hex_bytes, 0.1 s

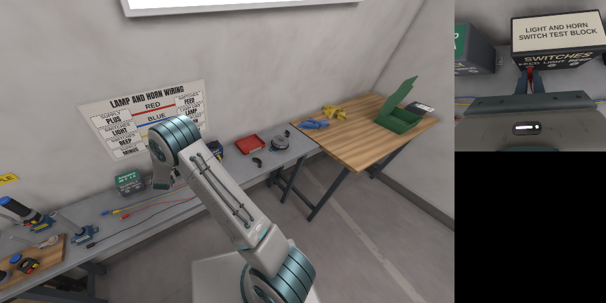R -328 730 535, -32 75 58, 87 -1 49, 11. Camera 779, 0 70 71, 100 0 0

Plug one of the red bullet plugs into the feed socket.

800800800800800800C60
